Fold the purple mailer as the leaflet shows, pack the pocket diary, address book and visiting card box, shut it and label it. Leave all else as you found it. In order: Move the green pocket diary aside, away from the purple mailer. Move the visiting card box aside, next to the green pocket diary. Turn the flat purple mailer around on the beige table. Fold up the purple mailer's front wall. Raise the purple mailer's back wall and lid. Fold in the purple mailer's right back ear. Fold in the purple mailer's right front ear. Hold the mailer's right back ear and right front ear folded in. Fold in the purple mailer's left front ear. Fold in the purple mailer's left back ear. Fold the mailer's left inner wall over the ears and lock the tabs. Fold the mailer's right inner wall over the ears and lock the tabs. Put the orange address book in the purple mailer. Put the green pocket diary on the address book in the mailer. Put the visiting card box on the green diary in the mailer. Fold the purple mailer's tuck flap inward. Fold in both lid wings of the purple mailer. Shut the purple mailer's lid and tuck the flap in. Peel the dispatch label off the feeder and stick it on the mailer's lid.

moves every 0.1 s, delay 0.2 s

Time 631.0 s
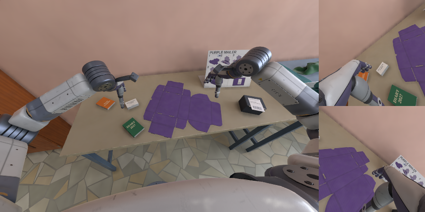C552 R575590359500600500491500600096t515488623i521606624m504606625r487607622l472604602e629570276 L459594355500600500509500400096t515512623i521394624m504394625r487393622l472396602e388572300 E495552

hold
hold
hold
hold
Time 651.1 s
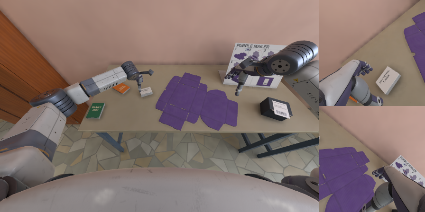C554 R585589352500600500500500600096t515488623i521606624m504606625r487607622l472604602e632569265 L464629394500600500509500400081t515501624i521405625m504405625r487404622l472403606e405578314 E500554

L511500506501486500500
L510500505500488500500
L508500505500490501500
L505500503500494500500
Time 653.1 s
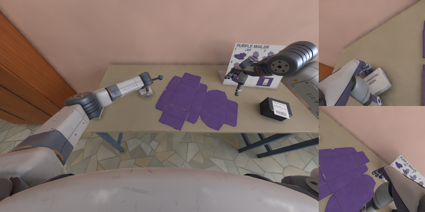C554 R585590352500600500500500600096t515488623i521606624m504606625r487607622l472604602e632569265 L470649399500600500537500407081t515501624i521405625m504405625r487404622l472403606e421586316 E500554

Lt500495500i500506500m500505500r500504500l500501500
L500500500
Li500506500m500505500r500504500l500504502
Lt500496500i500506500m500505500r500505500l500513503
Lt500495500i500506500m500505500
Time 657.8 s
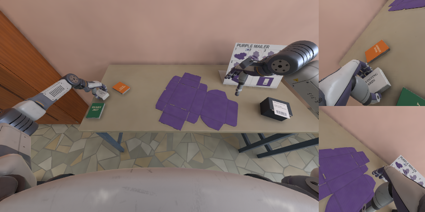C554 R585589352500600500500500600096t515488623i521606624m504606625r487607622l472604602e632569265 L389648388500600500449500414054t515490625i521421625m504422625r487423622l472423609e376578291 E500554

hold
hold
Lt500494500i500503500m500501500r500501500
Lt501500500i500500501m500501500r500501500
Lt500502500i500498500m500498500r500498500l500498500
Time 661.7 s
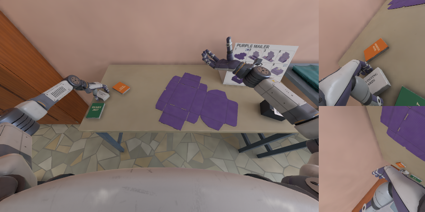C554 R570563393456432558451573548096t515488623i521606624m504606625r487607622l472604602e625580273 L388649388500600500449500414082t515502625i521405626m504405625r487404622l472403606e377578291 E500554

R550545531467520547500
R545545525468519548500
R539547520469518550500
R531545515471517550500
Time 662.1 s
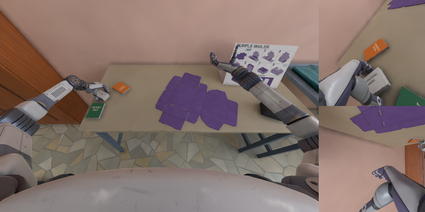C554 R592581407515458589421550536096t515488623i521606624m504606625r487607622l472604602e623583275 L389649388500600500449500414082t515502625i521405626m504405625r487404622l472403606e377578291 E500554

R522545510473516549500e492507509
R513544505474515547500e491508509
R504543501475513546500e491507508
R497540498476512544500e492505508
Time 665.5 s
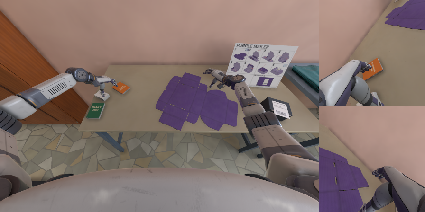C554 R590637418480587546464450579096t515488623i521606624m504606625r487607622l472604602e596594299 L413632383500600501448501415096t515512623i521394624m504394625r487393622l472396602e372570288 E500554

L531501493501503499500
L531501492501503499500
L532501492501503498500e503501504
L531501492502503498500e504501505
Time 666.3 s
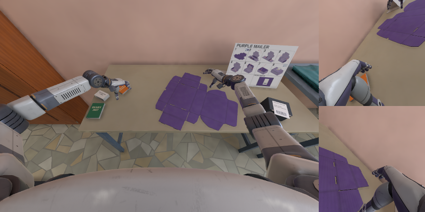C554 R590637418481587546464450579096t515488623i521606624m504606625r487607622l472604602e596594299 L438633378504600505442506419096t515512623i521394624m504394625r487393622l472396602e374573291 E500554

L531502492502504498500
L531502492502504498500
L531502492502504498500
L531502492502504498500
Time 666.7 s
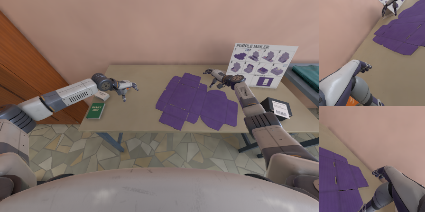C554 R590637418481587546464450579096t515488623i521606624m504606625r487607622l472604602e596594299 L450633375507600507438510422096t515512623i521394624m504394625r487393622l472396602e377575293 E500554

L531503492502504497500
L531503492503504497500e509506507
L530503491503505498500
L531503491503505498500
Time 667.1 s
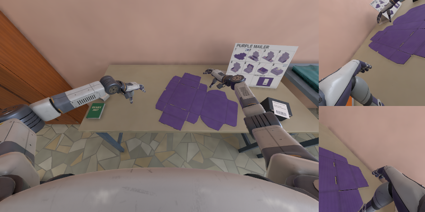C554 R590637418481587546464450579096t515488623i521606624m504606625r487607622l472604602e596594299 L463634372511599509435514426096t515512623i521394624m504394625r487393622l472396602e381579296 E500554

L530503492502504498500
L531504491502504497500
L530504491502505497500
L530504491503505497500
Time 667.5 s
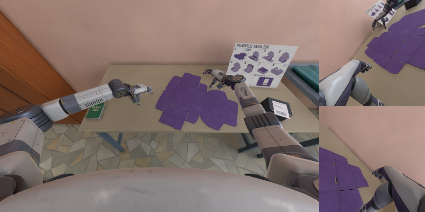C554 R590637418481587546464450579096t515488623i521606624m504606625r487607622l472604602e596594299 L475635368514598512431518430096t515512623i521394624m504394625r487393622l472396602e386582298 E500554

L530504492503505498500
L532504491503505498500
L540505490503506497500
L545507487504507496500
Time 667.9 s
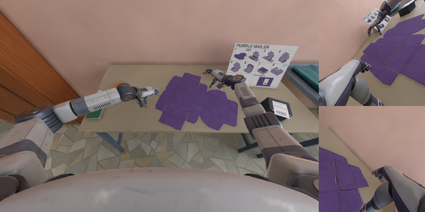C554 R590637418481587546464450579096t515488623i521606624m504606625r487607622l472604602e596594299 L487637365518597515427523436096t515512623i521394624m504394625r487393622l472396602e391587300 E500554

L542507488504506496500
L532505491503505497500
L518503495
hold
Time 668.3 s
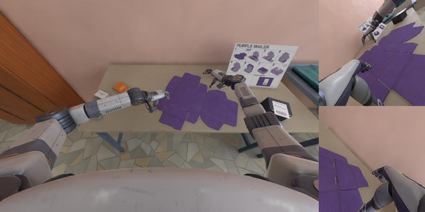C554 R590637418481587546464450579096t515488623i521606624m504606625r487607622l472604602e596594299 L503639361524595518423530443096t515512623i521394624m504394625r487393622l472396602e400593302 E500554

hold
hold
hold
hold
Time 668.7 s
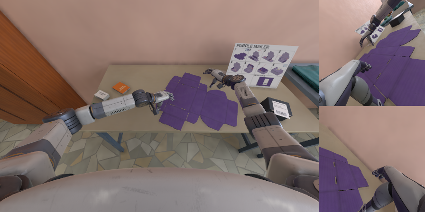C554 R590637418481587546464450579096t515488623i521606624m504606625r487607622l472604602e596594299 L506640360525595518422531445096t515512623i521394624m504394625r487393622l472396602e401594303 E500554

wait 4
R500507501501503499500 L501507501
R501513502501505497500 L502513502
R500516502501505497500 L503516502e505504500
R499514501501504498500 L502514502e504503500
R499514499501503498500 L501513501e503504499
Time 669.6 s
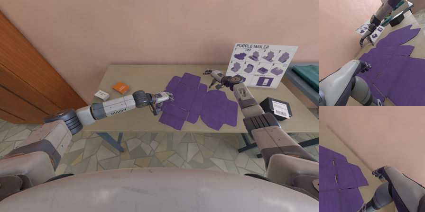C554 R591640418485587548466450580096t515488623i521606624m504606625r487607622l472604602e595596299 L507643360525595518422530445096t515512623i521394624m504394625r487393622l472396602e403595303 E500554

R499512498501503498500 L501513500e503505498
R499508499 L501508500
hold
Lt502500501
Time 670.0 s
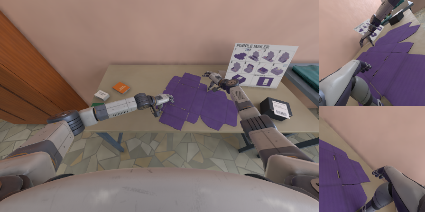C554 R591644419489586550468450580096t514488623i521606624m504606625r487607622l472604602e594598298 L508647361525595518422531445096t514513622i521394624m504394625r487393622l472396602e404596303 E500554

hold
Rt502498500 Lt503500500
R499506499 L500506501
R498505498500499501500 L501506502t503500500
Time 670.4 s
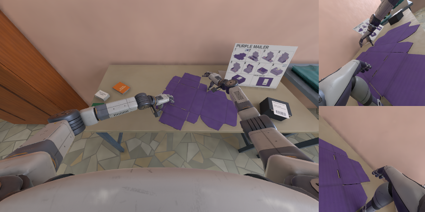C554 R591644419489587549468450581096t514489623i521606624m504606625r487607622l472604602e594598299 L508647361524595517422530445096t514512623i521394624m504394625r487393622l472396602e404596304 E500554

R497505497t503497499 L503505502t503500500
R497504497500498502500 L504504502t503499500
R497503496499497502500t505496499 L505503502t504497501
R497502496499496503500t505496499 L505502502t504496501
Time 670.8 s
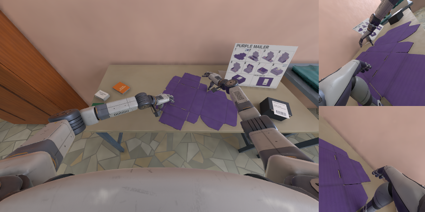C554 R590644418489587549468451581096t512490623i521606624m504606625r487607622l472604602e595598297 L508647361524596517422529445096t514514622i521394624m504394625r487393622l472396602e405596304 E500554

R497502496t505497499 L506502502t504495501
R497501497500497502500t504497499 L506501502t502494501
R497501496499497502500 L505501502501500499500
R497500497499497503500t504498500 L504500503
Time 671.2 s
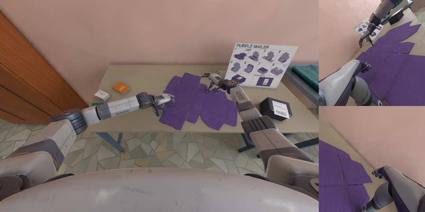C554 R589644416485587547466451580096t516487623i521606624m504606625r487607622l472604602e595598297 L510647362524596517422530445096t517512622i521394624m504394625r487393622l472396602e407596304 E500554

R493500498499497502500 L502500497501501499500t499498501
R484500501499497502500t502499500 L498500485501503499500
R473501503t500499500 L493501473500505499500
R466501503t500501500e496504501 L491501466500506500500t500499500
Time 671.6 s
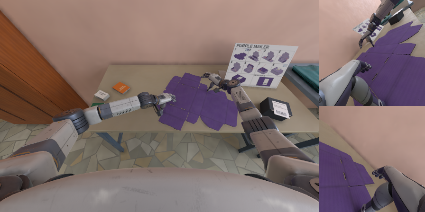C554 R586644415480587545463451579096t518486622i521606624m504606625r487607622l472604602e594598297 L511647361525595518422531446096t517509623i521394624m504394625r487393622l472396602e406597303 E500554

R462501503t500501500e497504500 L491501463500507500500
R462501503499500500500 L493501463500507500500
R462501503t501501500 L494501464500508499500
R461501502 L494501465499508499500
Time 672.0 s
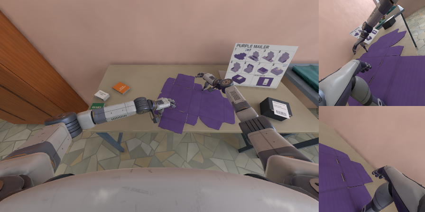C554 R574644416479587544463451579096t515487622i521606624m504606625r487607622l472604602e593599297 L508647348526595516417531453096t516508623i521394624m504394625r487393622l472396602e399597299 E500554

R462501502500500500500 L495501466499507500500
R462501501 L496501467500507500500t500501500
R462501501 L497501468500507500500
R461501500t502501500 L497501470500507500500
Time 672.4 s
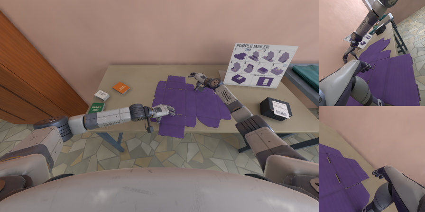C554 R559644417480588543462452579096t515488622i521606624m504606625r487607622l472604602e590600299 L506647334528595513413531461096t516508623i521394624m504394625r487393622l472396602e393597294 E500554

R461501499500500500500 L498502471500507500500
R461501498t503502501 L498503472500507500500
R461501498t503502501 L499505473499506500500t501500500e494498496
R462501498t503503501 L499504474499505499500t500502500
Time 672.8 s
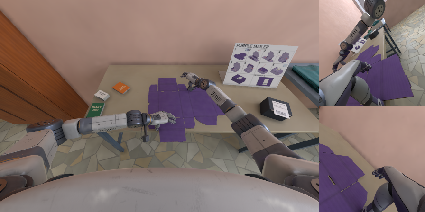C554 R543644417480588543462453579096t515488622i521606624m504606625r487607622l472604602e585601301 L505647322529595511410531470096t515508623i521394624m504394625r487393622l472396602e390596292 E500554

R464501497t503504501 L500502477500505499500t500503500
R467501497500499500500 L500501480500504500500t499504500
R475496498 L500496485500503500500
R487486501500499501500t502499499 L500485490t500501500
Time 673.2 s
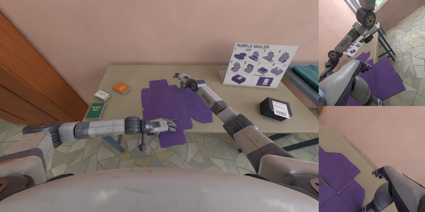C554 R529645416480588543462453579096t515492623i521606624m504606625r487607622l472604602e578605301 L505648312530595508408531476096t515511623i521394624m504394625r487393622l472396602e388597289 E500554

R497477503501500501500 L499475495500501500500
R501473504 L499471497
R502479504501500501500t501500500 L499477498
R500489503t500501500 L500487499
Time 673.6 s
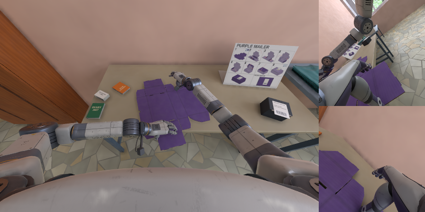C554 R524639416479588543461452579096t517491623i521606624m504606625r487607622l472604602e577604302 L505642308530595507408531478096t515512623i521394624m504394625r487393622l472396602e386594290 E500554

R500497501 L500496500
Rt498498501
Rt498496501
Rt498497500
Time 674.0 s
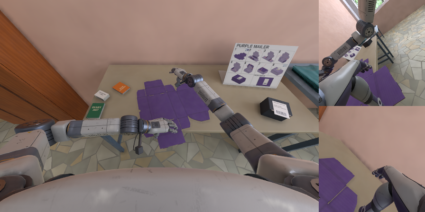C554 R524635417478587543461451578096t517492623i521606624m504606625r487607622l472604602e577603302 L504637308530595507407531478096t515512623i521394624m504394625r487393622l472396602e386593290 E500554

hold
R502500492500500499500 L497499508500498500500
R505499480499498499500 L493498520501495499500
R508498465498497498500e529508478 L488496535501492498500
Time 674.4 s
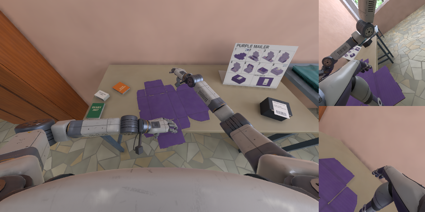C554 R524635416478588543461452578096t515488623i521606624m504606625r487607622l472604602e578604302 L504637308530595507408531478096t515512623i521394624m504394625r487393622l472396602e386593290 E500554

R512496453497496498500e537507471 L485495546502489498500
R512498445496495498500e539507466 L482494554502488498500
R513499442495494498500e539504463 L481495557502487498500
R513500441495494498500 L481495558502487497500
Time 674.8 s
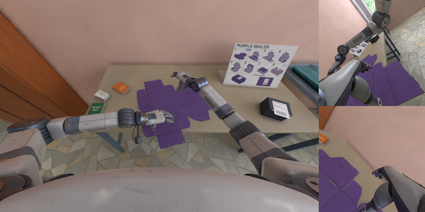C554 R528633399479589539456455578096t515488623i521606624m504606625r487607622l472604602e591607291 L499635325531594513412534466096t515512623i521394624m504394625r487393622l472396602e383589290 E500554

R513500441495494498500 L481497557502487497500
R513503441496494497500 L480497557502486498500
R513507441495494497500 L480498558503486498500
R513510443495494498500 L481499558503487498500
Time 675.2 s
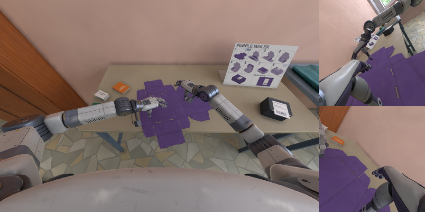C554 R533634376479592533449461577096t515488623i521606624m504606625r487607622l472604602e605606276 L491634348531593521421538452096t515512623i521394624m504394625r487393622l472396602e383587292 E500554

R513512445495494498500 L481500558503487498500e509499510
R511512452496495498500 L481501559502487498500e512500512
R508510462497496499500 L481501558502486498500e514503512
R505507477 L481502557502486498500e517506512
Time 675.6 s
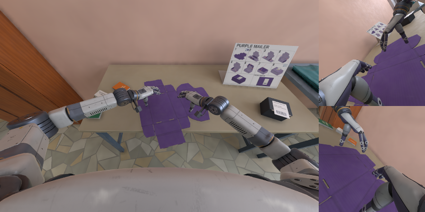C554 R538638354480595526442467575096t515488623i521606624m504606625r487607622l472604602e617601262 L483633372530591529432542440096t515512623i521394624m504394625r487393622l472396602e386587296 E500554

R502503490499499500500 L481503558503486497500
L481504558503487497500
L481505558502487498500
L481505558502487498500
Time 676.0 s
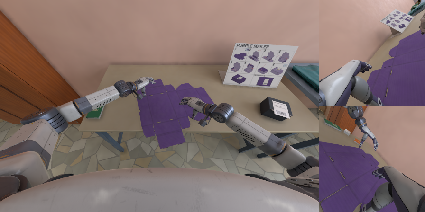C554 R540639348480595524440469574096t515488623i521606624m504606625r487607622l472604602e619599258 L476634395527589537445546430096t515512623i521394624m504394625r487393622l472396602e394589301 E500554

L482505556503487498500
L484505549503488498500
L488504538502491499500
L493503523501494499500
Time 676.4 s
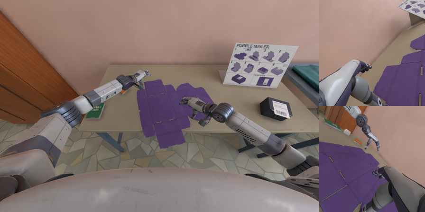C554 R539639348480595524440469574096t515488623i521606624m504606625r487607622l472604602e619599258 L468636417523587544459549423096t515512623i521394624m504394625r487393622l472396602e405588309 E500554

L497501511
hold
hold
hold
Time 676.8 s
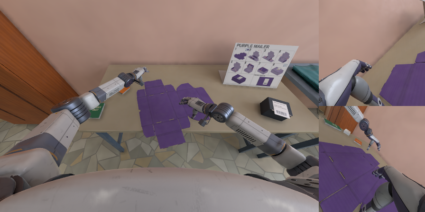C554 R539639348480595524440469574096t515488623i521606624m504606625r487607622l472604602e619599258 L466637423521587545464550421096t515512623i521394624m504394625r487393622l472396602e410587311 E500554

hold
R500502500 L500501499
R499508499500499500500 L499507499
R498514499 L497514499
R498517500 L498519499
R498517502 L501517499
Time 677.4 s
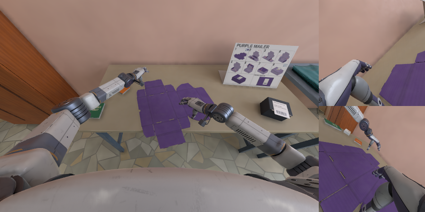C554 R539641348480595524440469573096t515488623i521606624m504606625r487607622l472604602e619599258 L466638423521587545464550421096t515512623i521394624m504394625r487393622l472396602e411588311 E500554

R497512505 L505512496
R495505508 L508505495500501500500
R494500510 L510502493500502500500
R494500511 L509502492
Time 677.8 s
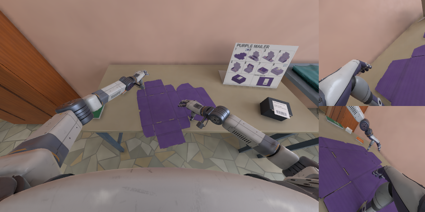C554 R538647349480595524440469573096t515488623i521606624m504606625r487607622l472604602e617602259 L467644422521587545464550421096t514512623i521394624m504394625r487393622l472396602e412591311 E500554

R500500512500501500500 L500503487498500501500
R505500513500503500500 L489503481496498502500t503501500
R509501514500504500500 L480504476495498503500
R508500515500504500500 L479504473494499503500t503504499
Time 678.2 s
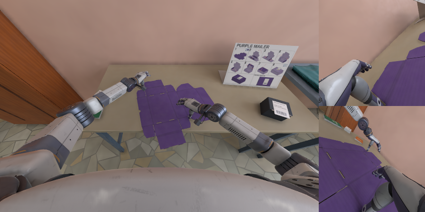C554 R537647353480595524440469574096t515487623i521606624m504606625r487607622l472604602e615603262 L468644417521587544462548421096t513510624i521394624m504394625r487393622l472396602e409594307 E500554

R507500516500504500500 L480504472493500503500t503504499
R505500517500504500500 L482505471492501503500
R504501516501503500500t499502501 L483505470492502503500
R503500516501503500500t499503501 L484505469492502504500t501503499
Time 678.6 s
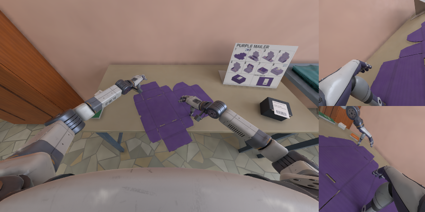C554 R540647359482595525445469577096t516486622i521606624m504606625r487607622l472604602e613604265 L461645407517592536461540417096t516511623i521394624m504394625r487393622l472396602e399595300 E500554

R502501516 L486503468495502503500e474492484
R500501516500502500500 L487502467497502501500e474494480
R499501516500502500500t500503501 L488501467499503500500
R498501516500502500500 L489501466500503500500t500501500
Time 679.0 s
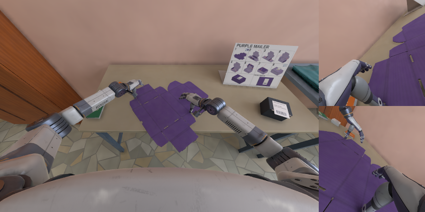C554 R541647366482595526447469579096t515487623i521606624m504606625r487607622l472604602e610605268 L455647394513595528457531415096t516513623i521394624m504394625r487393622l472396602e388593294 E500554

R497501516 L491500466500503500500
R496501516501501500500 L492500465500503499500t499501500
R494501516501501500500 L493500465500504499500
R493500516 L494501465500504500500
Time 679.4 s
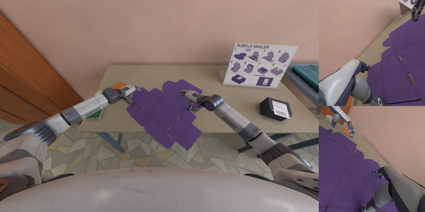C554 R541647372483595525449469580096t515488623i521606624m504606625r487607622l472604602e607606273 L451647381514595527454531417096t516514623i521394624m504394625r487393622l472396602e380592284 E500554

R492501517500501500500 L496501465500504500500t500501500
R491501517 L498501465499504500500t501500500
R490501516 L500501465499504500500
R489501516 L500501465500505500500
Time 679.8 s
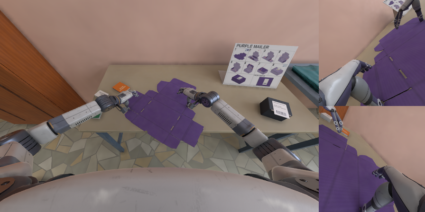C554 R538647378484595526450470581096t515488623i521606624m504606625r487607622l472604602e602607278 L448647367516595527450531419096t514514623i521394624m504394625r487393622l472396602e373590274 E500554

R487501515 L502500465500505499500
R486501515 L503500465500505499500t501499500
R484501515 L505501465500505500500
R483501515 L505501466500505500500
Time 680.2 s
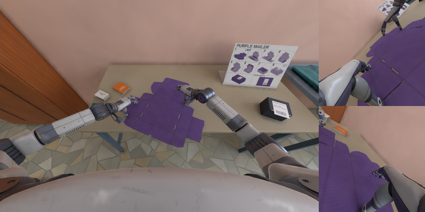C554 R533647384484595525450470581096t514488623i521606624m504606625r487607622l472604602e597608284 L449647353518595526445531422096t515513623i521394624m504394625r487393622l472396602e368588266 E500554

R482501515501499500500t502502501 L507500466500505500500
R481501515 L508500466499505500500
R481501513501499501500 L509500469499504500500
R484501511501499501500 L507500474500503500500
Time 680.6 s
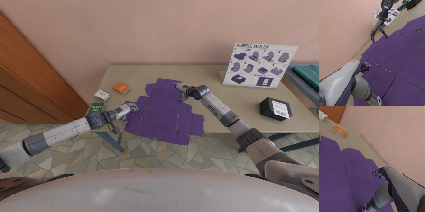C554 R527647390484595525449470581096t514487623i521606624m504606625r487607622l472604602e590608290 L451647339519595524440531426096t515512623i521394624m504394625r487393622l472396602e365586259 E500554

R495500508501500501500t502503501 L501500481500500500500
R506498506501502500500 L494497488500498500500
R512491505501503500500 L491490493500497500500
R511482504 L493481495500498500500t499500501
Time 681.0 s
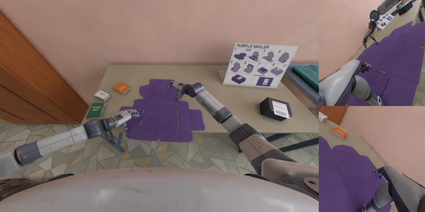C554 R522647394483595526449469580096t516488623i521606624m504606625r487607622l472604602e587608292 L453647329520595524438531428096t516512623i521394624m504394625r487393622l472396602e363585254 E500554

R507476502500501501500t499498500 L495478497
R503477501500501500500 L497478499
R501485501 L499486500
hold
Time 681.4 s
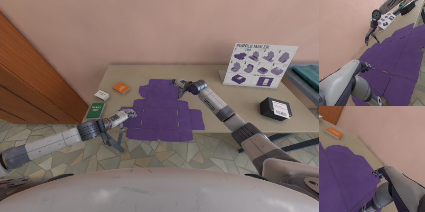C554 R526640395483595526451469581096t516489623i521606624m504606625r487607622l472604602e589606293 L450640327519595524440531426096t515512623i521394624m504394625r487393622l472396602e361579252 E500554

hold
hold
Lm500501500
Li498500500m500515500r500509501l500501501
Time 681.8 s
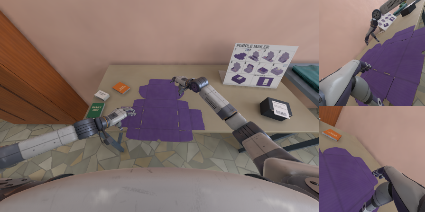C554 R526637395484595527451469581096t516488623i521606624m504606625r487607622l472604602e589606293 L450637327519595524440531426096t515512623i521394624m504394625r487393622l472396602e360578252 E500554

Li496500500m501547485r501539496l501520507
Li495500500m501555465r502563470l505551499
Lm502541453r503553450l507562471
Li498500500m501517464r502526454l505541452
hold
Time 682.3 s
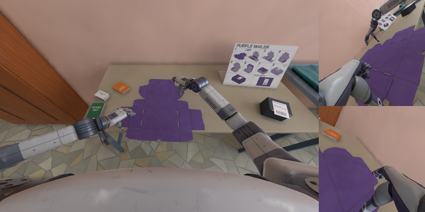C554 R526637395484595527451469581096t516488623i521606624m504606625r487607622l472604602e589606293 L450637327519595524440531426076t515512623i517395624m505447601r489447606l475434607e360578252 E500554

Ll500500482
Lr500500495l500499495
R499500496500498500500 L498501501499501500500t500489501i499511501
R497501489499494499500 L495502504499505501500
